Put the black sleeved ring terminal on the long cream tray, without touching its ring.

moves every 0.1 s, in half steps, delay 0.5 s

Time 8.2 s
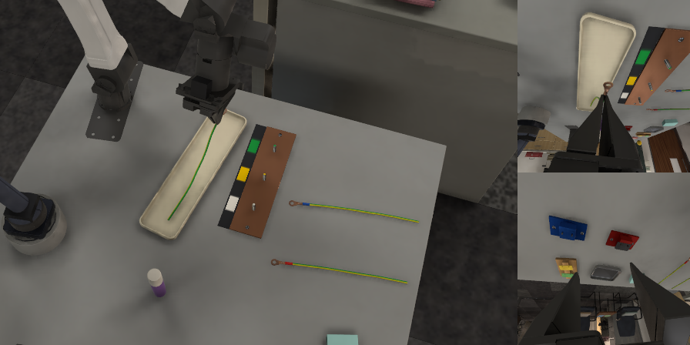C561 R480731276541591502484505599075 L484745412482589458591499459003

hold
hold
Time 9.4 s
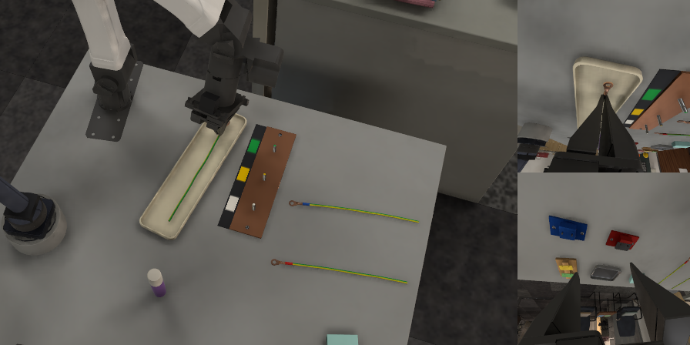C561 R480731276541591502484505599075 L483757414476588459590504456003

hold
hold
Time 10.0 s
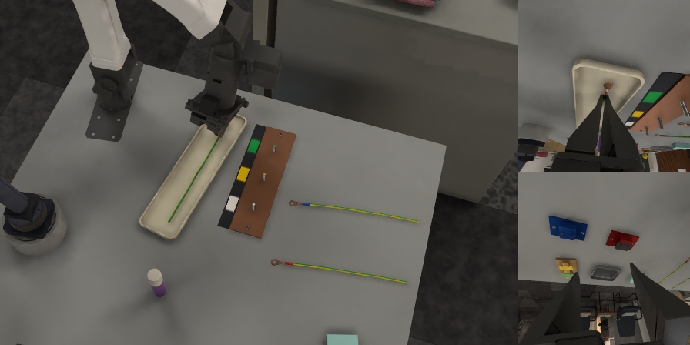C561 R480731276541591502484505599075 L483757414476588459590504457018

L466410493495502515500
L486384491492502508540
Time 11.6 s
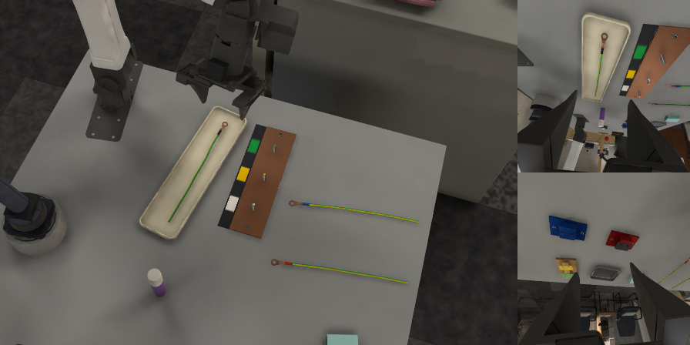C561 R480731276541591502484505599075 L486733412472585454590506456075

hold
hold
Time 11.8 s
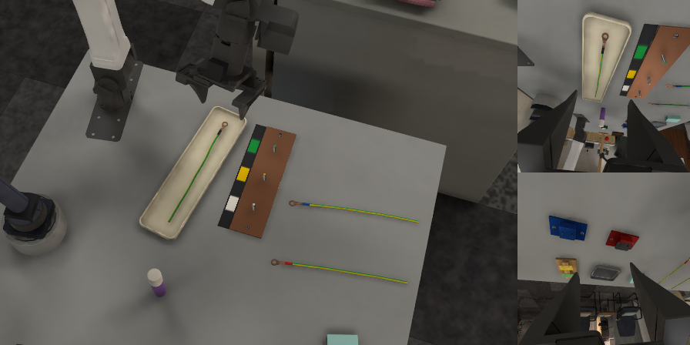C561 R480731276541591502484505599075 L486733412472585454590506456075

hold
hold
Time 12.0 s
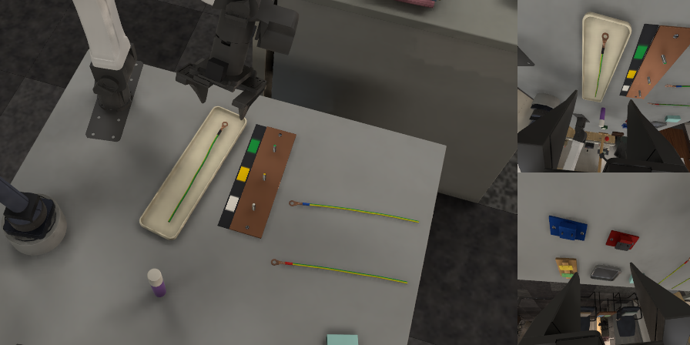C561 R480731276541591502484505599075 L486733412472585454590506456075

hold
hold
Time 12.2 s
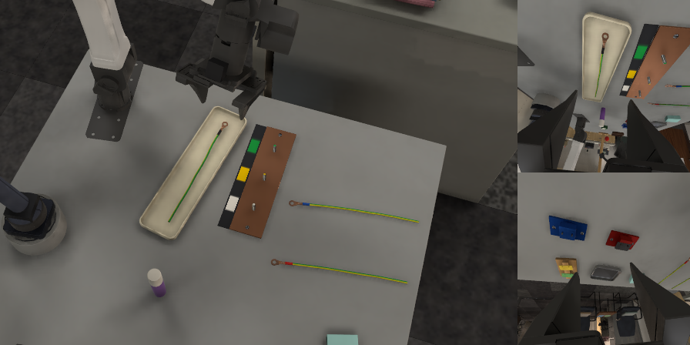C561 R480731276541591502484505599075 L486733412472585454590506456075

hold
hold
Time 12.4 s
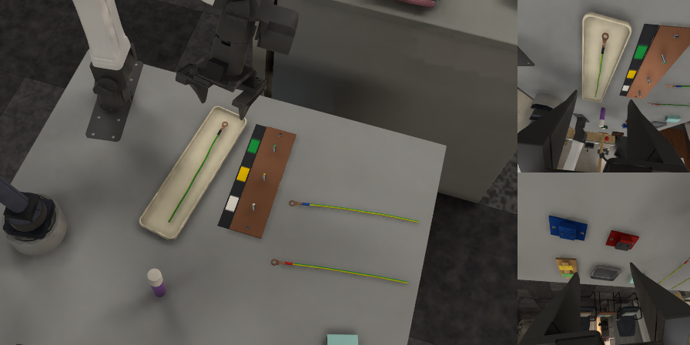C561 R480731276541591502484505599075 L486733412472585454590506456075

done
